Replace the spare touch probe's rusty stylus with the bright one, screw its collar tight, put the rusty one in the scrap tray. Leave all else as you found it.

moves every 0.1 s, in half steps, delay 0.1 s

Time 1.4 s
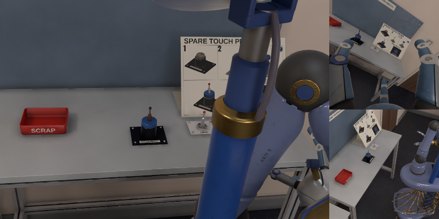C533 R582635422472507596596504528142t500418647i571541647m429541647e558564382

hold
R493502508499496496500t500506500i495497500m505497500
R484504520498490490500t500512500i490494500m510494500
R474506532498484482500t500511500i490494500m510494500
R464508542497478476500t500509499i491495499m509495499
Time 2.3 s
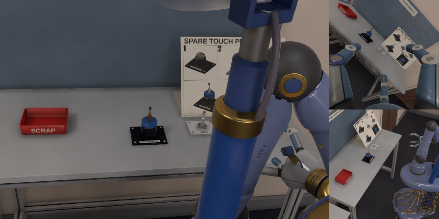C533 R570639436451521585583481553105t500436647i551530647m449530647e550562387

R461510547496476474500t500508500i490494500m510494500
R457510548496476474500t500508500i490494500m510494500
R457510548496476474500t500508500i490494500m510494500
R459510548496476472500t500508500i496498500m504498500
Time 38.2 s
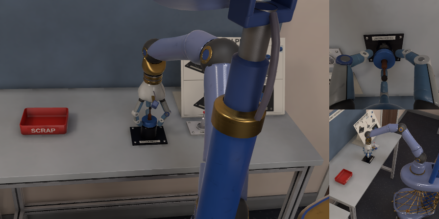C533 R501679516500600500408500539059t500463646i532519646m467519646e537588448

R500498500500496500500t500502500i498499500m502499500
R500498500500494500500t500504500i497497500m507496500
R500500500500492500500m508495500
R500500500500482500500t500504500i497498500m504498500
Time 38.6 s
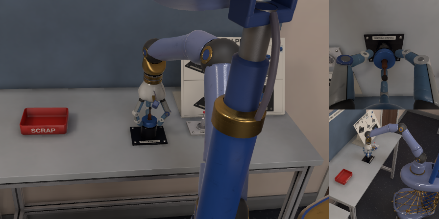C533 R501678516500600500407500536053t500465646i530518646m470517646e538588449

R500500500500450500500t500504500i496498500m499500500
R500500498500418500500t500504500i500501500
R500500500500402500500t500500501i500499500m502499500e527512511
R500500500500400500500t500512496i485490494m519490493
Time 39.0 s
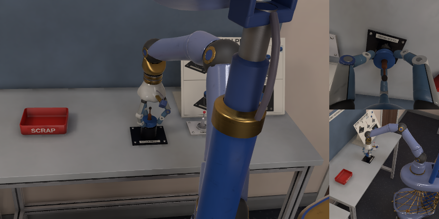C533 R501679516500600500400500492050t500468647i529517646m470517647e541589450

R500500500500400500500t500524489i469482484m534481482
R500500500500400500500t500533483i461477474m541478473
R500498500500400500500t500530484i463479476m538479475
R500498500502402500500t500529485i464479477m537479476
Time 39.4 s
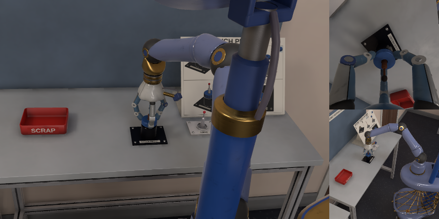C533 R500679516500600500433500426045t500471646i527516646m474515646e545592452

R500498498502400502500t500527486i465480478m536480477e527516511
R500498498500404502500t500527487i465479479m536480478
R502496500500428500500
R502494500500452500500i465479478m536480477
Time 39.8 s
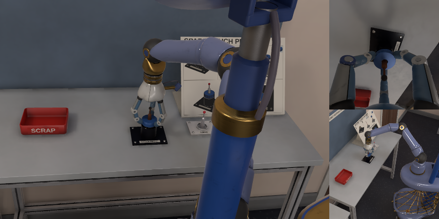C533 R500678516500600500503500400045t500471645i527516646m474515646e550595454

R500494500500476500500
hold
R500498498
hold
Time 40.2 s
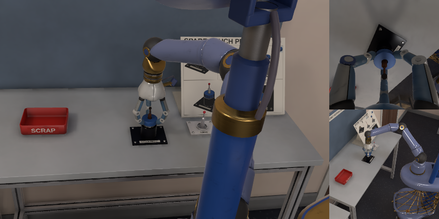C533 R500678516500600500513500401045t500471645i527516646m474515646e550596454

R502496500
R502480500
R502462500
R500446500
R500438498
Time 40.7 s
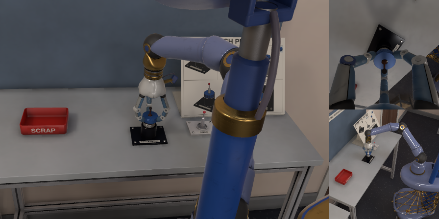C533 R501672516500600500513500401045t500471645i527516646m474515646e550593453

R503428497
R515430495
R548456484500508500500
R582486472500516500500
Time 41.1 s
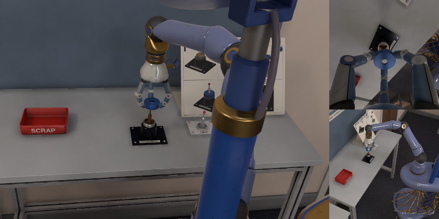C533 R505657514500600500511500401045t500471645i527516646m474515646e552587447

R599504464498518500500e561470450
R597514465498516500500e557476451
R587534469498516498500e548484459
R578556471498514498500i464480478
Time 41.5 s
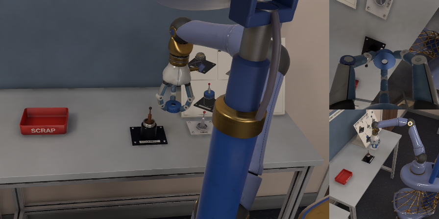C533 R523659507499600501500501400045t500471645i527516646m474515646e564582436

R552580483500508500500
R527594492
R509596496
R502588500
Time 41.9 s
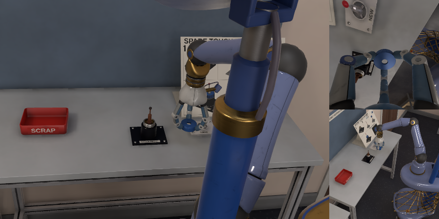C533 R533678504499600500495500400045t500471645i527516646m473515646e569585438

R500564500
R500542500
R500526498
R500520498
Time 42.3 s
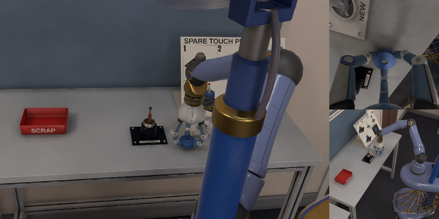C533 R533690504500600500495500400045t500471645i527516646m473515646e570589442

R500510500
hold
hold
R500500500500502500500t500514495i480489492m520489491
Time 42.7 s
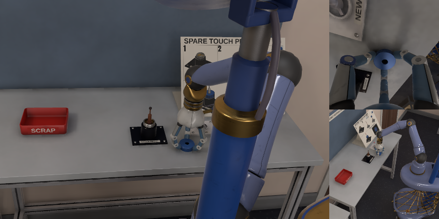C533 R533692504500600500495500400045t500471645i527516646m473515646e570590443

R500500500500504500500t500500501i499500500m501500500
R500500500500504500500t500499500i501500500m499500500
Rt500499500i501501500m499501500
R500500500500502500500t500499499i501501500m499501500
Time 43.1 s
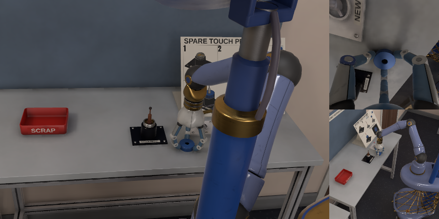C533 R533692504500600500493500400049t500468646i529517646m472516646e569590443

Rt500498499i501501500m498501500
Rt500492500i506504500m493504500
Rt500492501i506503500
hold
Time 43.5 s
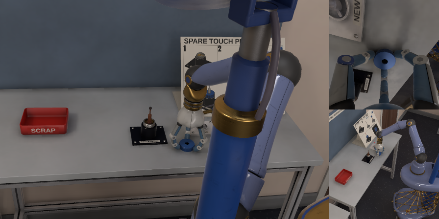C533 R533692504500600500492500400058t500463646i532519646m468519646e569590443

R500486500t500506500i494496500m507496500
R500464500t500512500i490494500m510494500
R500438500502500502500t500512500m510494500
R500416498509500502500t500511500i490494500m510494500
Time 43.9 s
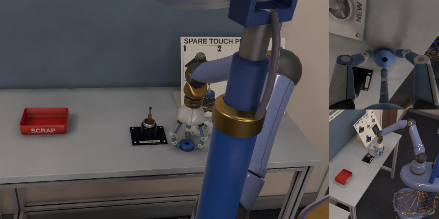C533 R533687504499600501492500400048t500469646i528517646m472516647e569586439

R498404498513500503500t500502500i498499500m501499500e500456445
R494402499515500505500t500509497i489493496m512493495e498460443
R479412507515500505500t500502500i499499500m502499500
R452424514518500506500t500503501i498498501m503498501
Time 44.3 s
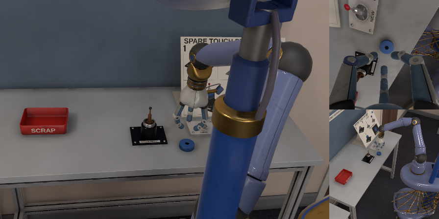C533 R532667504497599511491511401029t500477645i520511645m481511645e567577427

R429448523518500506500t500500502i500500502m500500502
R416474528518500506500t500510496i487493494m513493494
R408490530517498504500t500501500i499500500m501500500
R404494531515500505500i501501501
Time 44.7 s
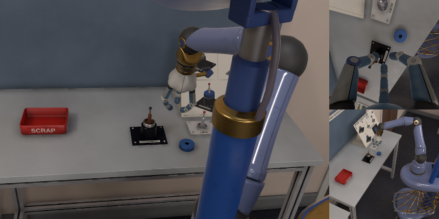C533 R516657510493597524491523403017t500483645i514508644m487508644e560575428

R420514527513500505500i505503503m494503503
R447546518509500504500
R472564510507500503500
R489564504
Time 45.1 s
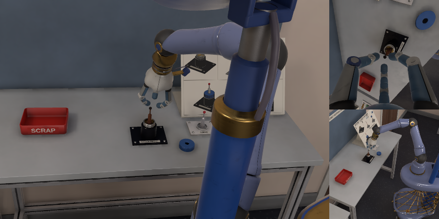C533 R501665515491594532490531405025t500479647i518510646m482510646e554578435

R498554500
R502544500
R502530500
hold
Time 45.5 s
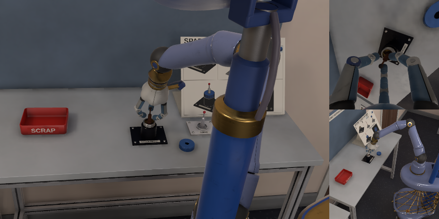C533 R500674516490594533491532406025t500479647i518511646m482510646e553580438

hold
hold
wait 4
Rt500506500i496498500m504498500
Rt500510500i491495500m509495500
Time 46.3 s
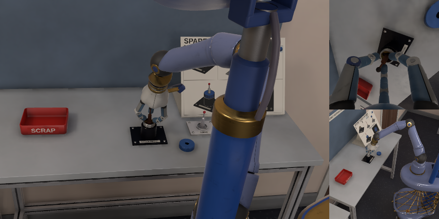C533 R501675515490594533491532406024t500480647i518510646m482510646e554580438

Rt500503499i496498499m504498499
Rt500501500i499499500m501500500
Rt500503500i497498500m503498500
Rt500504499i496498499m504498499
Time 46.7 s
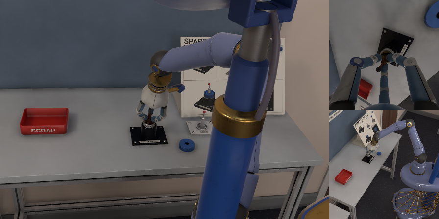C533 R501675515490594533491532406012t500487647i512507646m488507647e554580438

Rt500508496i490494495m510494495
Rt500502499i498499499m502499499
Rt500505498i493496496m507496496
Rt500509496i488493493m512493493
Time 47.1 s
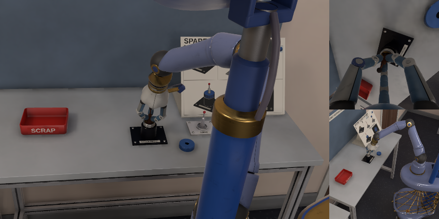C533 R501675515490594533491532406009t500488646i511506646m489506646e553580438

Rt500511495i486492492m515492492
Rm514492492
hold
hold
R500482500
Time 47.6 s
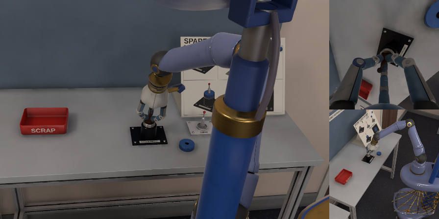C533 R501675515490594533491532406007t500489646i510506646m490506646e554580438

R498464500
R490450500
R476446501498500502500
R442462504499500504500
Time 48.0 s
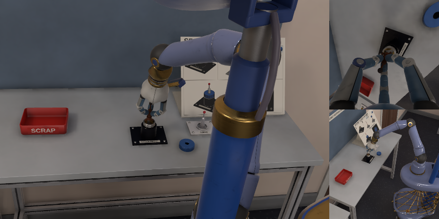C533 R499666516490594533490532406007t500490646i510506646m490506646e553578436

R408484508499498506500e465520536
R390498509499498506500
R389500507500498508500
R389500505500498508500
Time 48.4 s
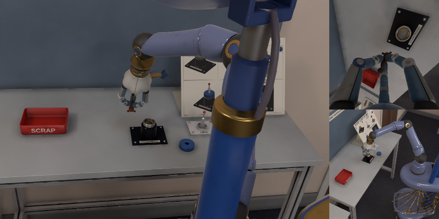C533 R479663517486594531490530405007t500490646i510506646m490506646e543583444

R391500507500500508500
R390500509500500508500
R390500509502498508500
R387500508502498510500
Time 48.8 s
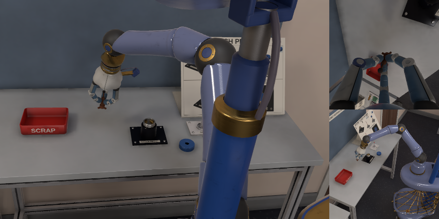C533 R455663519481593530489529405007t500490646i510506646m490506646e528591451

R389500507502500510500
R391498509504500509500
R391500509504498509500
R395512508504498509500
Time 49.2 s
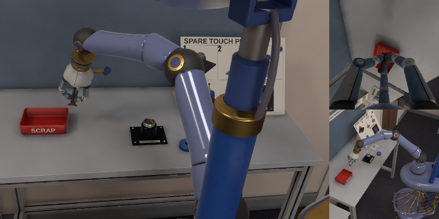C533 R431663521475592531488529405007t500490646i510506646m490506646e510603454

R408528510504500509500
R440540507
R474544504503500503500
R495528503
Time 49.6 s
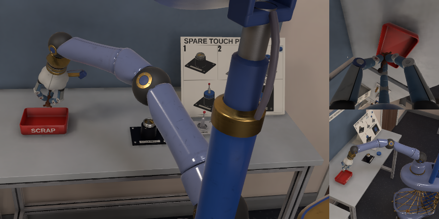C533 R414670522471590532487529405007t500490646i510506646m490506646e498613454

hold
hold
hold
Rt500509495i486493492m515493492
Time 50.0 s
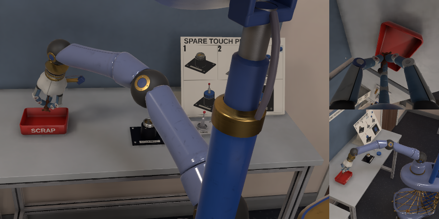C533 R414673523470590533487530405007t500490646i510506646m490506646e498613454

R500502500
R498520500
R498540500
R498548500
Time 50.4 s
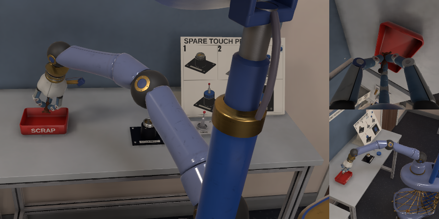C533 R414677523470590532487530405007t500490645i510506646m490506646e498615455

R500542500e504520511
R500534498
R500526500
R500512500
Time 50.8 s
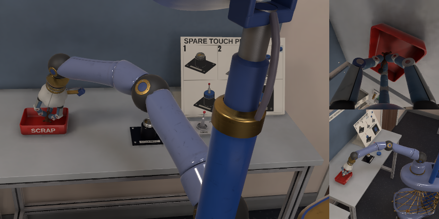C533 R414685523470590533487530405007t500490645i510506646m490506646e499618456

hold
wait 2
Rt500504498i492497496m508496496
R500500498498502500500t500499500i499500500m501500500
R500500498498504502500i501500500m499500500
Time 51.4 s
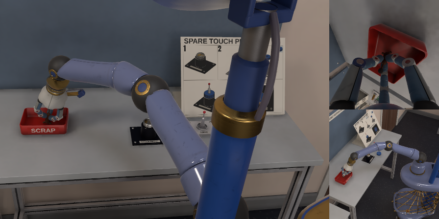C533 R414686523470590533487530405007t500489646i510506646m489506646e499619456

Rt500499500i501501500m499501500
R500498502498502500500t500498499i502501499m498501499
R500494502498502500500t500497499i502501499m498501499
R500472500500498500500t500494500i505503500m495503500
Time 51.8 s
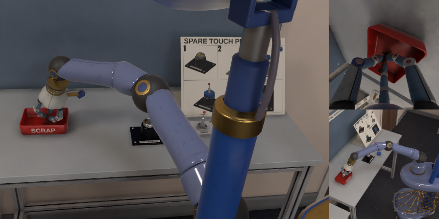C533 R414685523470590532485528405012t500487645i512507646m487507646e499619456

R502444500503494497500t500494501
R504420499
R512412499t500497501
R547434502500502498500
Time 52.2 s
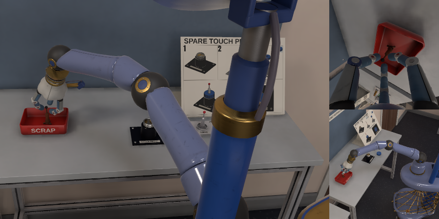C533 R414672523470590532487530405023t500481646i517510646m483510646e499613454

R585466506499502494500
R606486508498502492500
R610496507498502492500
R612500509500502492500
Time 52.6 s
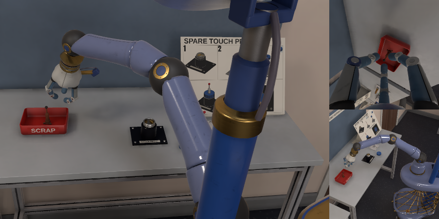C533 R432665524474591533487531406024t500480647i517510646m483510647e516600454

R612500509498502492500e579464495
R610500507498502490500e574470494
R610500509498504490500
R610500509498504492500
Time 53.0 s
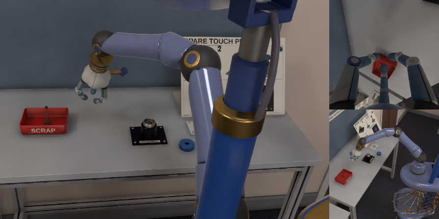C533 R456665525480592534487531406024t500480647i517510646m483510647e532592452

R612502509498502492500
R610500509496502491500
R610500507492502491500
R610500509488502492500
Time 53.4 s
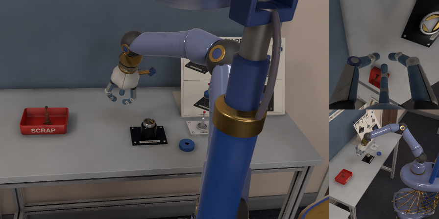C533 R480665527486594532487530406024t500480647i517510646m483510647e545588448

R611498511486502493500
R611500511484500491500
R611500511482500492500
R608500509482502494500e542522507
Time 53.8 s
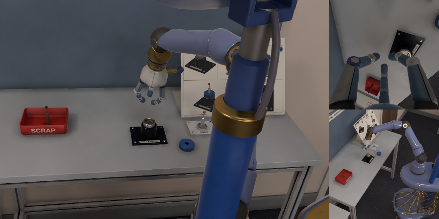C533 R505665529491597522488521403024t500480647i517510646m483510647e555589448

R610500509482502494500
R609500511484502491500
R609500511484502491500
R606500510482502492500
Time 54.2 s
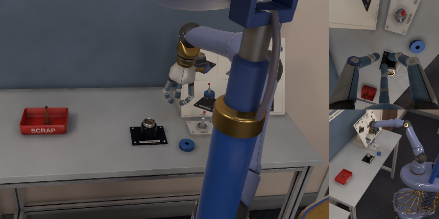C533 R529665530496599510487509401024t500480647i517510646m483510647e563594449

R598504510482500494500
R571518507489500494500
R542530503
R516522501
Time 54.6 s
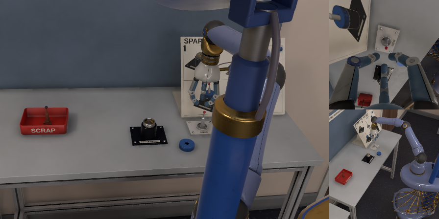C533 R548669531499600500487500401024t500480647i517510646m483510647e566600452

hold
hold
hold
hold
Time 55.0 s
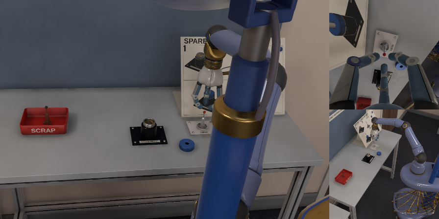C533 R548670531500600500487500401024t500480647i517510646m483510647e567600452

hold
R500500500
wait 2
R500520500
R502540498
R502550498
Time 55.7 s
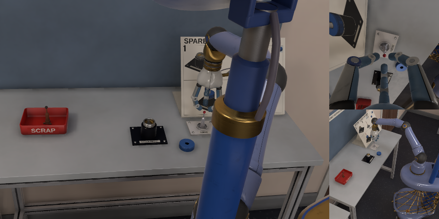C533 R548674531500600500487500401024t500480647i517510646m483510647e567601453

R502550500
R502546500
R500538500
R500520500
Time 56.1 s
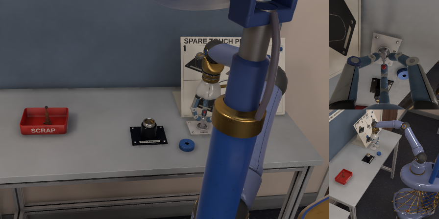C533 R549684531500600500487500401024t500480647i517510646m483510647e568604454

Re506506501
hold
hold
hold
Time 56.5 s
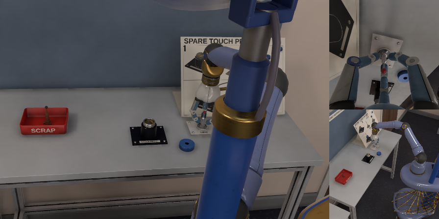C533 R549685531500600500487500401024t500480647i517510646m483510647e569605454

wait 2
Rt500505500i497498500m504497500
hold
Rt500505500i497498500m504497500
Rt500505500i496498500m505497500
Rt500505500i496498500m505498500
